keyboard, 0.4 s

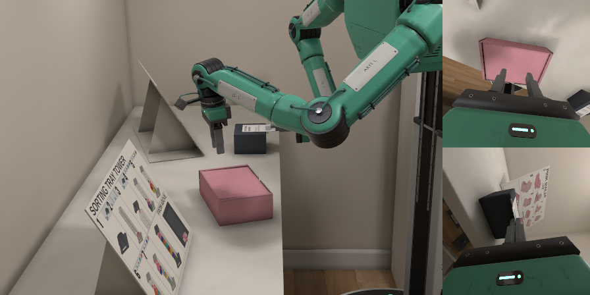R 160 735 2249, -100 6 6, -6 -100 0, 0. L -29 627 1768, 9 100 2, -23 0 97, 44. Base. Camera 812, -1 34 94, 100 3 0

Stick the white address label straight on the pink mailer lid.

R> r17 s1
